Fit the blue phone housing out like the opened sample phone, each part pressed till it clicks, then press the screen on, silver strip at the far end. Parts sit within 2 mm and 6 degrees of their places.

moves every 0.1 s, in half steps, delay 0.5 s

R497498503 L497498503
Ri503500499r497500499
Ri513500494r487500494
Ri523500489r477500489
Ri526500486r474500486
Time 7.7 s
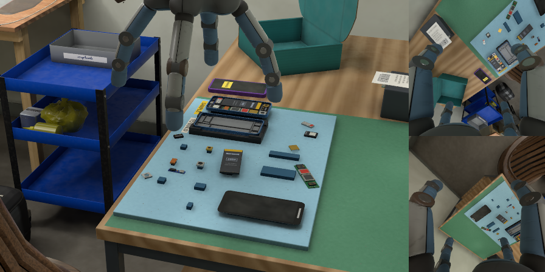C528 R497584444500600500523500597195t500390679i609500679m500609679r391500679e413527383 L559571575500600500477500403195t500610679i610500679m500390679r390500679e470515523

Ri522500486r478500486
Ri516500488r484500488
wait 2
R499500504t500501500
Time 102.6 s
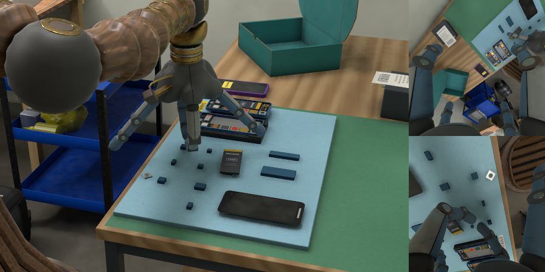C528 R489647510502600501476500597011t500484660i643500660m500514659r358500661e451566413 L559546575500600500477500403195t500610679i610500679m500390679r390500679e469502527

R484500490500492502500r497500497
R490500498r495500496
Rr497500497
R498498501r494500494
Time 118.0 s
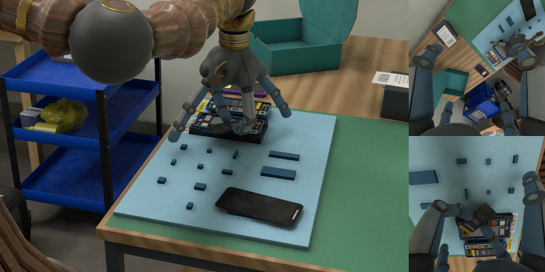C528 R516647537502600500475500597031t500475663i630500670m500526663r370500670e470568443 L559546575500600500477500403195t500610679i610500679m500390679r390500679e469502527

R497500512500514498500
R497498505500506500500e503498507
R498498501e501496502
hold
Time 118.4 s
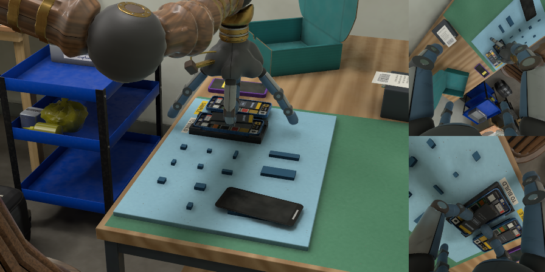C528 R517649548502600499521500598031t500475663i630500670m500526663r370500669e472573454 L559546576500600500477500403195t500610679i610500679m500390679r390500679e469502527

hold
hold
R498498500500502500500
hold
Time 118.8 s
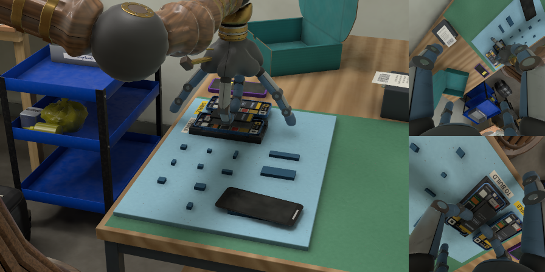C528 R517649549502600499528500596031t500475663i630500670m500526663r371500670e473573455 L559546576500600500477500403195t500610679i610500679m500390679r390500679e469502527

hold
R498504500
R499510498499502498500
R497510497
R496506499m500497498
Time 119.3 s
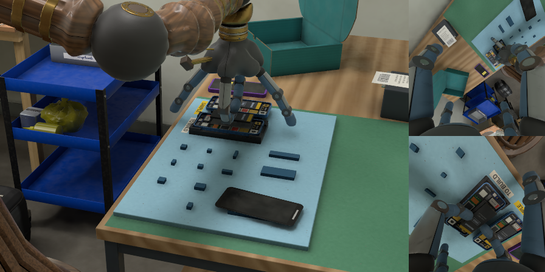C528 R517649549502600499528500596031t500475663i630500670m500526663r371500670e472573455 L559546576500600500477500403195t500610679i610500679m500390679r390500679e469502527

Rt500501500m500499500
Rt500499500m500501500
Rt500498500m500502500
Rt500497500m500503500
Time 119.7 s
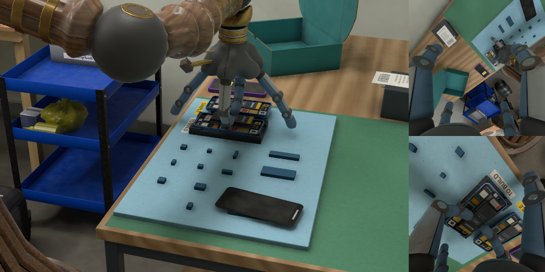C528 R517651549503600498529501596031t500475663i630500670m500526663r371500670e472574455 L559546576500600500477500403195t500610679i610500679m500390679r390500679e469502527

Rt500497500i507500495m500503500r492500495
Ri511500492r488500492
Ri513500490r488500491
Ri510500492r490500492
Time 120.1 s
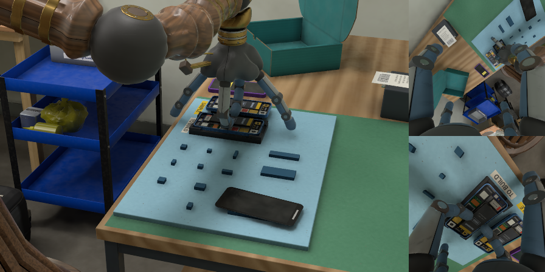C528 R517651549503600498529501596032t500474663i630500670m500526663r371500670e472574455 L559546576500600500477500403195t500610679i610500679m500390679r390500679e469502527

Ri506500495
Ri503500497r496500496
Rr498500498
Ri501500499
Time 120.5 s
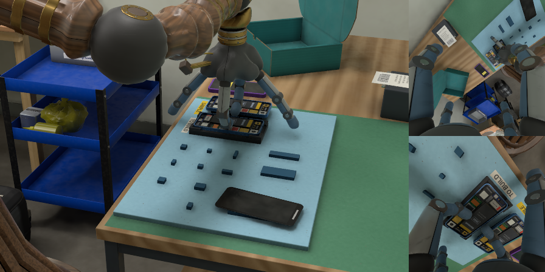C528 R517651549503600499529501596038t500471663i639500663m500529663r361500663e472574455 L559546576500600500477500403195t500610679i610500679m500390679r390500679e469502527

Rt500497500m500502500
R498496500t500496500m500504500r499500500
R498492500t500498500m500502500
R496494493t500497500m500503500
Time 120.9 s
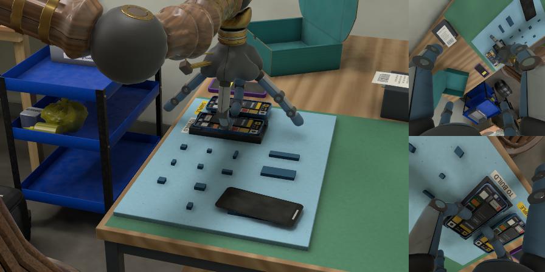C528 R517651549503600499529501596038t500471663i645500659m500529663r355500658e472574455 L559546576500600500477500403195t500610679i610500679m500390679r390500679e469502527

R494496484501500502500
R491498475
R488498471501500502500
R490500473501500502500
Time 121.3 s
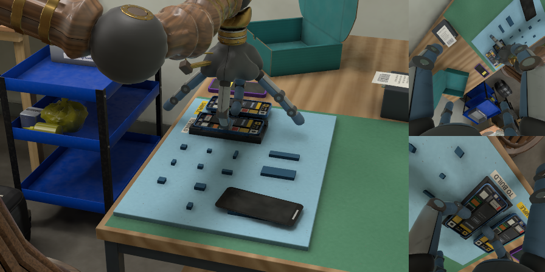C528 R517650549503600499529501596044t500468663i646500657m500532663r353500657e472574455 L559546576500600500477500403195t500610679i610500679m500390679r390500679e469502527

R492500482e495498485
R496504491
R498512500t500499502m500503503
R499520504t500496505m500505505
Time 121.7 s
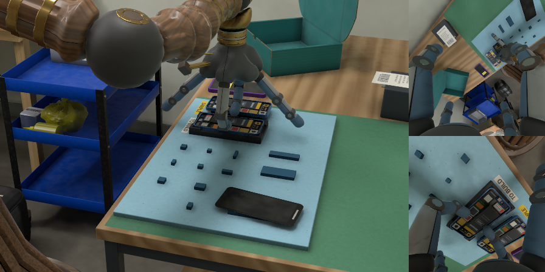C528 R516650544501600500529500596048t500466663i646500657m500533663r354500658e470575450 L559546576500600500477500403195t500610679i610500679m500390679r390500679e469502527

R499524504t500499501m500503503
R498532501t500497504m500509510
R498536501m500512512
R499534498m500515516
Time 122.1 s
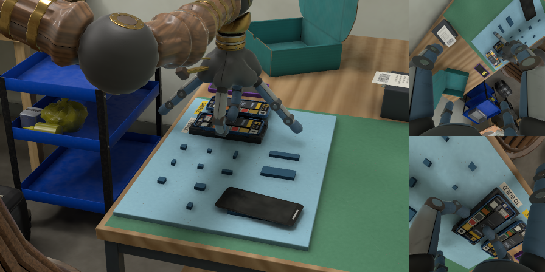C528 R515652541501600500529500596047t500466664i646500657m500533663r354500658e469575448 L559546575500600500477500403195t500610679i610500679m500390679r390500679e469502527

R497534495t500497503m500519518
Rt500499500m500523519
R495534495493500504500m500527520
Rt500499501m499529520
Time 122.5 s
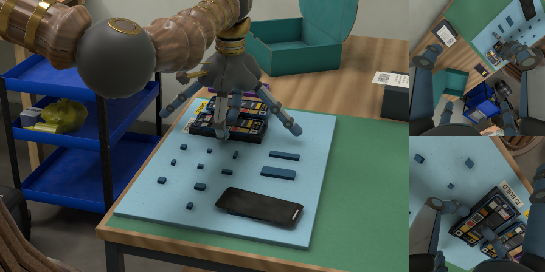C528 R515653543502600502529497596046t500462668i646500657m500528658r354500658e469577448 L558546576500600500477500403195t500610679i610500679m500390679r390500679e469502527

Rt500500501m499529520
Rt500499501m499530519
Rt500501500m498531519
Rt500500501m498532518
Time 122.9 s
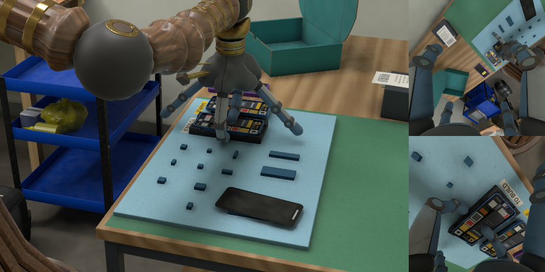C528 R516653543502600504529496596047t500461670i646500657m501527660r354500658e468577447 L558546576500600500477500403195t500610679i610500679m500390679r390500679e470503528

Rt500500501m498533518
Rt500501499m498535518
Rm498536518
Rm498536518
Rm497537518
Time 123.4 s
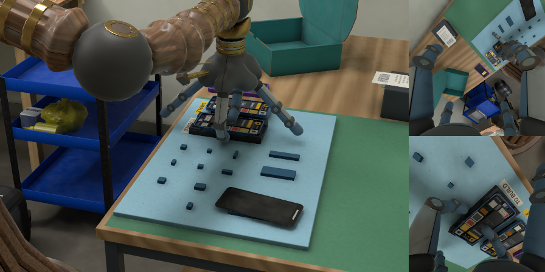C528 R515653543502600504529496596049t500460671i646500657m501528661r354500658e468577447 L558546575500600500477500403195t500610679i610500679m500390679r390500679e470503528

Rm497537518
Rm497538518
Rm497539518
hold
Rm497540517
hold
Rm497540517
Rm497540517
Rm497541517
hold
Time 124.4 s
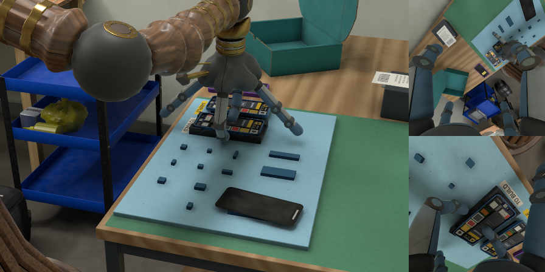C528 R515653542502600504529496596050t500462670i646500657m500531661r354500658e468577447 L558546575500600500477500403195t500610679i610500679m500390679r390500679e470503528

hold
hold
Rm496541517
Rm496542517
hold
hold
hold
Rm496543517
hold
hold
hold
hold
Rm496544516
hold
hold
hold
hold
hold
hold
hold
hold
hold
Rm495542517
hold
hold
hold
hold
hold
hold
hold
hold
Rm496541517
hold
hold
hold
hold
hold
hold
hold
hold
Rm495540517
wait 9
Rm496539517
hold
hold
hold
hold
hold
hold
hold
hold
R497534503
R497514503
R497490503t500501498m496536516e514482520
R499478506t500498502m496539516e514476518
R498474508m497531511e512478517
R496468507t500498503m499519507
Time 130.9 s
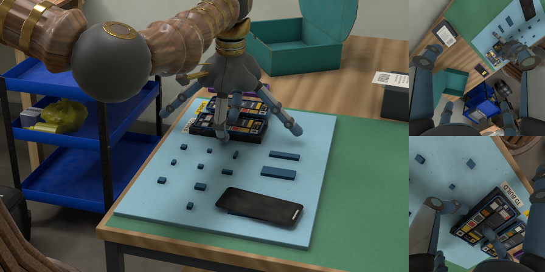C528 R515653542502600504529496596051t500462670i646500657m500533661r354500658e468577446 L558546575500600500477500403195t500610679i610500679m500390679r390500679e470503528

R495464505m501496500
R498468500m503476495
R498478500t500499501m503474493
R498490500m503481495
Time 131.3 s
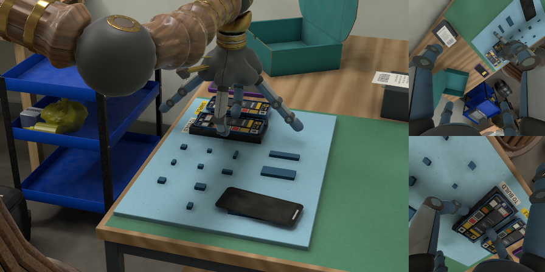C528 R515648541500600502529498596073t500461670i646500657m497554675r354500658e470573447 L559546575500600500477500403195t500610679i610500679m500390679r390500679e470503528

hold
Rm501496499
hold
hold
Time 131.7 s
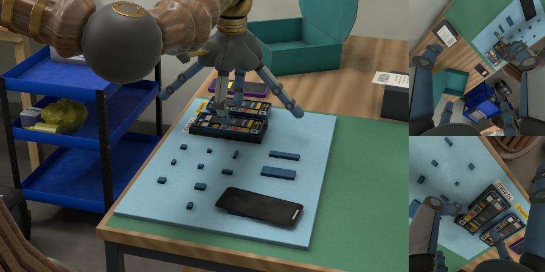C528 R515641542500600500529500596075t500460672i646500657m498555677r354500658e471570448 L559546576500600500477500403195t500610679i610500679m500390679r390500679e469502527

R500500482
R503502460500502500500
R508502432500504500500e479498448
R512504408500506500500e472500436
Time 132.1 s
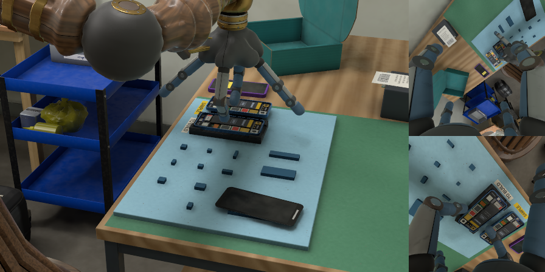C528 R515640542500600500529500596063t500459673i646500657m500542673r354500658e471570448 L559546575500600500477500403195t500610679i610500679m500390679r390500679e469502527

R514504390500508500500e462504425
R516504382500508500500e457500422
R516502379500506500500e456496426
R516504379500506500500e455500432
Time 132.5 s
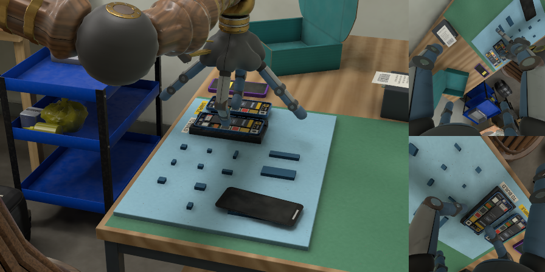C528 R516641534500600500530500595063t500459673i646500657m500541673r354500658e468570441 L559546576500600500477500403195t500610679i610500679m500390679r390500679e469502527

R516504379498508500500e453500437
R518504383498508500500e457498447
R516502399498506500500e463496456
R511502418498504500500e472498469
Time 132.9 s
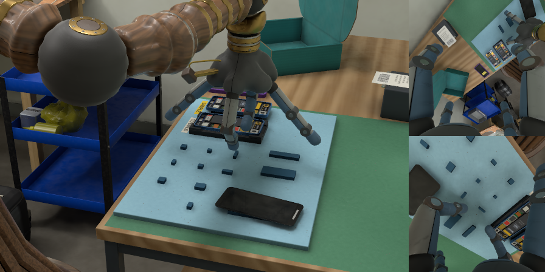C528 R520642508500600501535499593063t500459673i646500657m500541673r354500658e458569423 L559546575500600500477500403195t500610679i610500679m500390679r390500679e469502527

R508500440498504500500e482500481
R505500462e490498489
R500500482
R500500492
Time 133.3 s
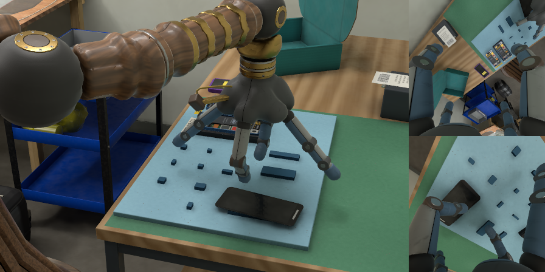C528 R524643482500600501540499592063t500459673i646500657m500541673r354500658e448569410 L559546575500600500477500403195t500610679i610500679m500390679r390500679e469502527

hold
hold
R498498501
hold
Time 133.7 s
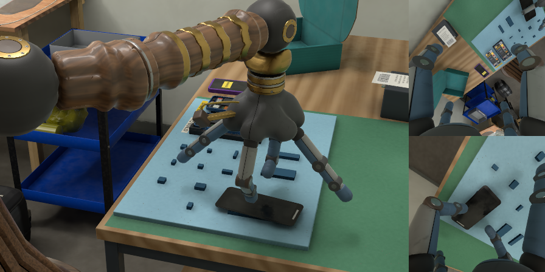C528 R525643472500600500542500591063t500459673i646500657m500541673r354500658e444568406 L559546575500600500477500403195t500610679i610500679m500390679r390500679e469502527

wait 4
R499498504
hold
R499498504
hold
hold
R498512501
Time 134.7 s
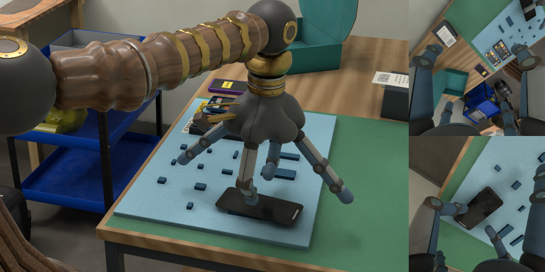C528 R525643471500600500542500591063t500459673i646500657m500541673r354500658e444568406 L559546575500600500477500403195t500610679i610500679m500390679r390500679e469502527

R498528501
R499532504
R499530504
R498522501
R498514501t500503496m500497496
